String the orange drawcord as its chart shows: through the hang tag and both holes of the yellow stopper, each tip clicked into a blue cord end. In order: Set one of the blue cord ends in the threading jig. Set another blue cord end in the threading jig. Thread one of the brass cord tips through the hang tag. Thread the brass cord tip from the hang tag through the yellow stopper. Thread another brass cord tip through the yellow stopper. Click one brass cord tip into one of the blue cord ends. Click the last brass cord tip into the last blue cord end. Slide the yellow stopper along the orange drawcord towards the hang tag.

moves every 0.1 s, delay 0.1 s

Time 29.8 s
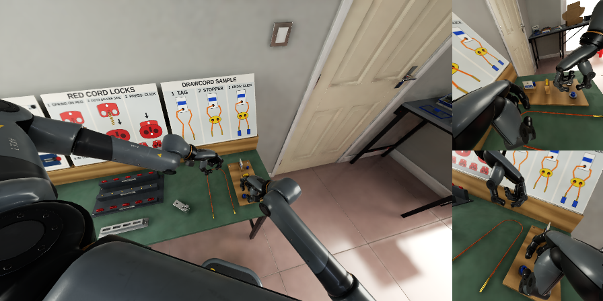C549 R521655325468594489477504597009t517528608i525564609m506543574r487540566e582620228 L485643344523594475427500432005t518469608i525439609m506456575r487460567e394545304 E515549

R514485539497500500500
R514490549497500499500
R514492553498500499500
R513496553498500499500
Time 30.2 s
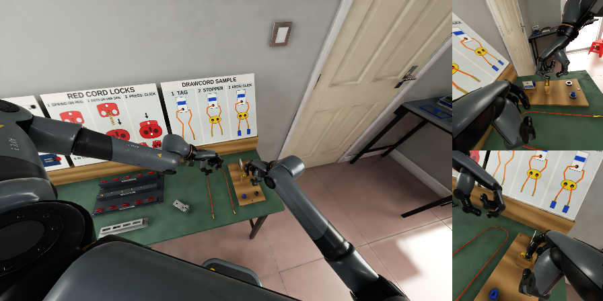C549 R528650344469594484477509597009t517528608i525564609m506543574r487540566e583616246 L485643344523594475427500432005t518469608i525439609m506456575r487460567e394545303 E515549

R510502551498501499500
R506507541
R502509528
R500507516500500500500
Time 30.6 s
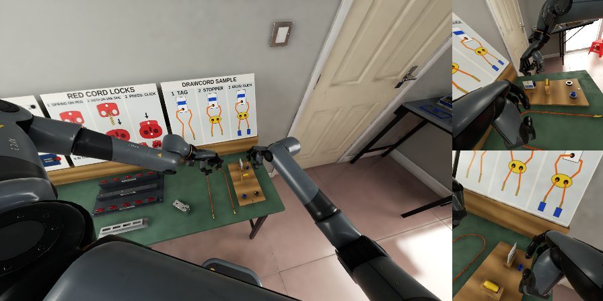C549 R531653362470594482478511597009t517528608i525564609m506543574r487540566e579610262 L485643344523594475427500432005t518469608i525439609m506456575r487460567e394545303 E515549

hold
hold
hold
R501500500
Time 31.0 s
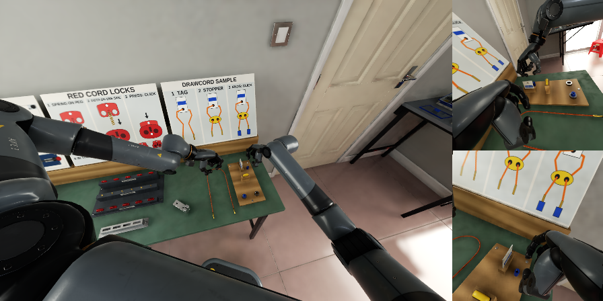C549 R531653364470593482478512597009t517528608i525564609m506543574r487540566e578609263 L485643344523594475427500432005t518469608i525439609m506456575r487460567e394545304 E515549

hold
hold
hold
R497506498
R494513496
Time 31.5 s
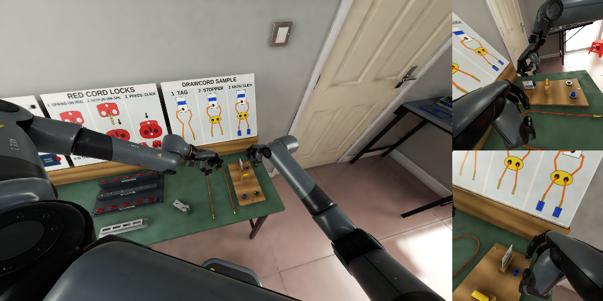C549 R531653364470594482478511597009t517528608i525564609m506543574r487540566e578609263 L485643344523594475427500432005t518469608i525439609m506456575r487460567e394545304 E515549

R493517495
R494517495
R495515496
R497512498
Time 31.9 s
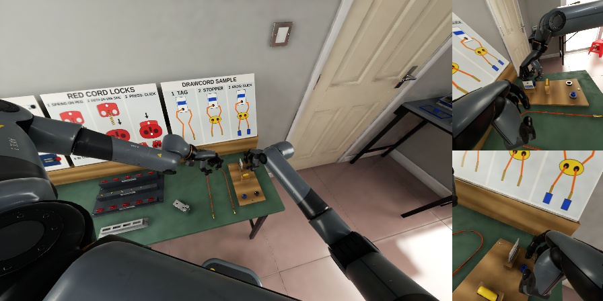C549 R528661361470594482478512597009t517528608i525564609m506543574r487540566e576612261 L485643344523594475427500432005t518469608i525439609m506456575r487460567e394545304 E515549

R499508499
R500506500
R500503500
hold
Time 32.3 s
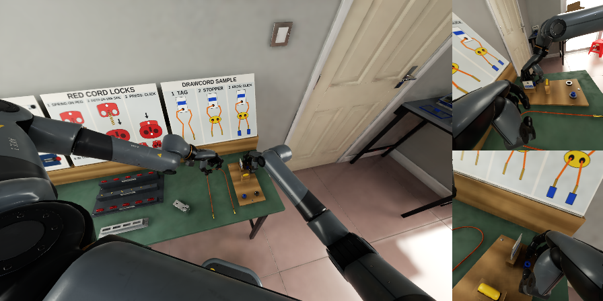C549 R527664361470593482478512597009t517528608i525564609m506543574r487540566e575612261 L485643344523594475427500432005t518469608i525439609m506456575r487460567e394545304 E515549

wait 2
Rt500503500i499495500
hold
Rt500503500i499495500
Rt500502500i499495500
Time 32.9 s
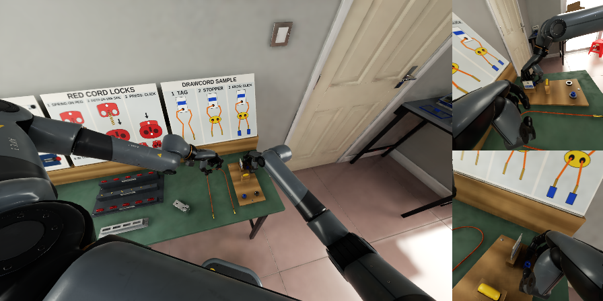C549 R527664361470594482478512597005t517530608i525560609m506543574r487540566e575612261 L485643344523594475427500432005t518469608i525439609m506456575r487460567e394545304 E515549

Rt500502500i499495500
Rt500503500i499495500
Rt500500499i500499499
Rt501503498i500497497m500500498r500501498
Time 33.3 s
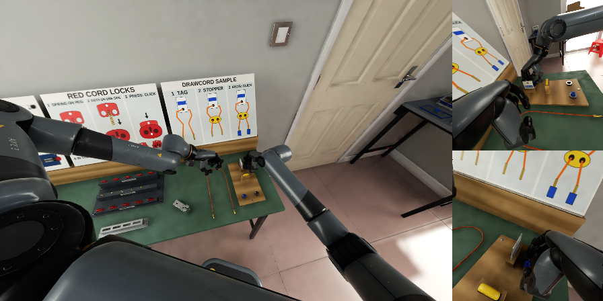C549 R527664361470594482478512597001t517532608i525555610m506543574r487540566e575612261 L485643344523594475427500432005t518469608i525439609m506456575r487460567e394545304 E515549

Rm500500497r500500497
Rt501505498i500496498m500500497r500500497
Rt501504499m500500497r500500497
Rm500500497r500500497
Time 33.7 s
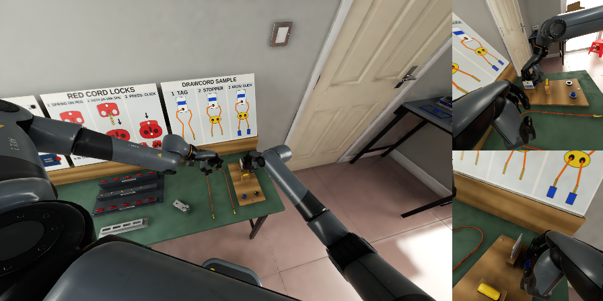C549 R527664361470594482478512597000t517533607i525555609m506543571r487540563e575612261 L485643344523594475427500432005t518469608i525439609m506456575r487460567e394545304 E515549

Rm500500497r500500497
R500499500m500500497
R500497500m500500497r500501498
R500492499
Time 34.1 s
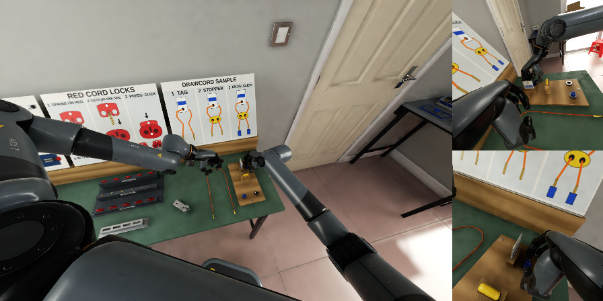C549 R527664361470594482478512597000t517533607i525555609m506544568r487540560e575612261 L485643344523594475427500432005t518469608i525439609m506456575r487460567e394545304 E515549

R500487498
R502485491501500500500
R504485480
R507486467502500500500m500501499r500501499
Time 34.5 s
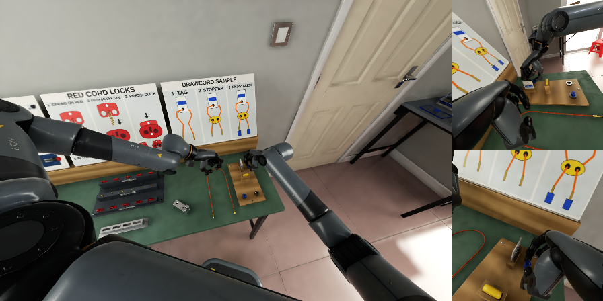C549 R528659360470594483478511597000t517533607i525555609m506544566r487541559e577612260 L485643344523594475427500432005t518469608i525439609m506456575r487460567e394545303 E515549

R509489456503500501500
R510496450503499501500
R510504449503499501500
R509510455502500501500
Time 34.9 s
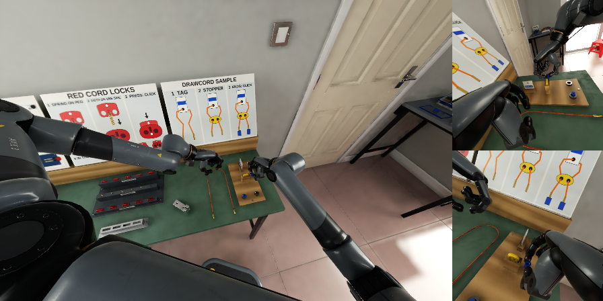C549 R531655343469594487478507597001t517533607i525555609m506544565r487542558e583617242 L485643344523594475427500432005t518469608i525439609m506456575r487460567e394545304 E515549

R507513464501500501500
R504512477
R502509490
R501505498
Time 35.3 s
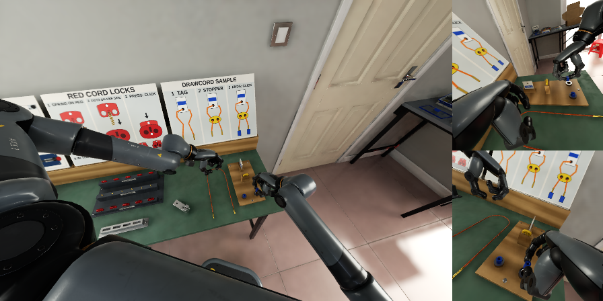C549 R534660327468594489478504597001t517533607i525555609m506544565r487542558e586619225 L485643344523594475427500432005t518469608i525439609m506456575r487460567e394545304 E515549

hold
hold
hold
hold
hold
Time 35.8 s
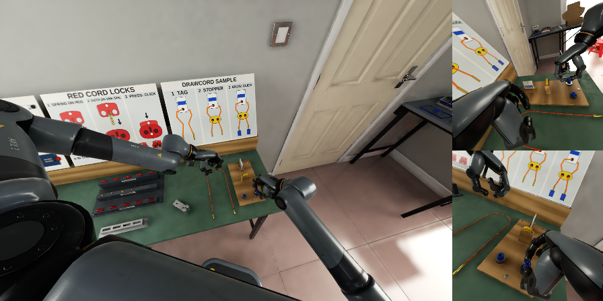C549 R534660327468594489477504597001t517533607i525555609m506544565r487542558e587618225 L485643344523594475427500432005t518469608i525439609m506456575r487460567e394545304 E515549

R500501500
R500503500
R500505499
R500506499
R500506500
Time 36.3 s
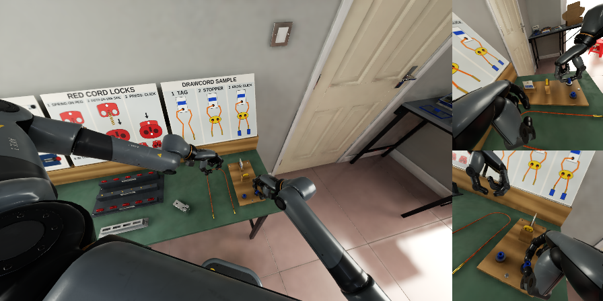C549 R534662326468594489477504597001t517533607i525555609m506544565r487542558e586619224 L485643344523594475427500432005t518469608i525439609m506456575r487460567e394545304 E515549

R500504500
hold
R500501500
hold
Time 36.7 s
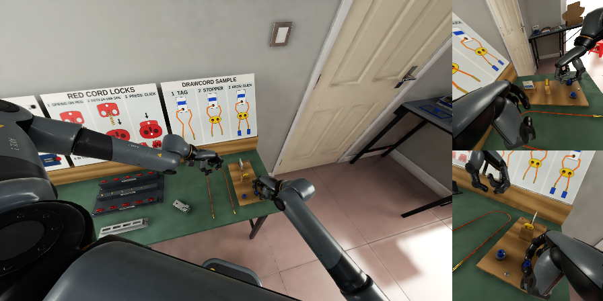C549 R534663327468594489477504597001t517533607i525555609m506544565r487542558e586619224 L485643344523594475427500432005t518469608i525439609m506456575r487460567e394545304 E515549

hold
Rt500501500i500498499 L500504487501501501500
Rt499500500i500499500 L500509473502503502500e489514488
Rt500499500i500501500 L499513459504505503500e486519483
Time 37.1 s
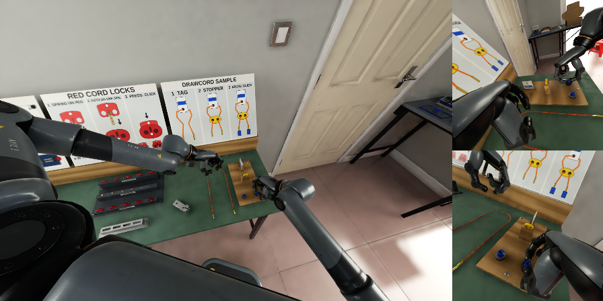C549 R534663327468594489477504597001t517533607i525555609m506544565r487542558e586619224 L485644340522595476426500433005t518469608i525439609m506456575r487460567e391548301 E515549

Rt500498500i500502500 L500515451505506504500
Rt500497500i500503499 L500516447506507505500
Rt500496501i500503500 L500516448506507504500
R500497500t500493501i501507500m500499504r500499503 L500513456505506503500
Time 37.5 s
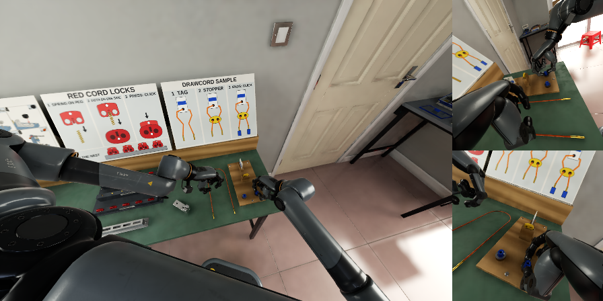C549 R534663327468594489477504597004t517531606i525558609m506544565r487542558e586619225 L485650320514597482420500440005t518469608i525439609m506456575r487460567e385557292 E515549

R500494500m500500506r500499505 L500510467503504503500
R499490503500500502500t500497501m500499507r500498506 L500506482
R499488508500500504500t500502501i500501500m500500505r500499505 L500502494500501500500
R498489519499500509500t500503500m500500504r500500504
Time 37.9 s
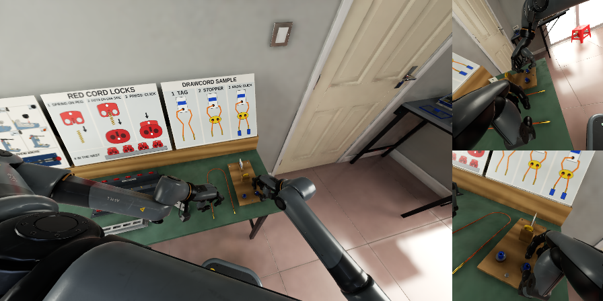C549 R534660328466593489477504597012t517525608i526564609m506543572r487540563e587618226 L484654309510598486417500444005t518469608i525439609m506456575r487460567e384560289 E515549

R498492530498501513500r500500502
R497495537497501516500r500500501
R496496540496501518500t500501500
R495496541497501519500
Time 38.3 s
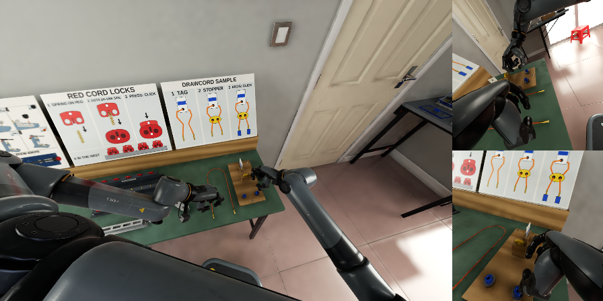C549 R532657340448584486478503597010t517528608i526564609m506544575r487540566e585617239 L484654308510598486417500444005t518469608i525439609m506456575r487460567e384560289 E515549

R496496540497502519500
R496497540497502519500
R496497539497502518500
R497497531498502515500
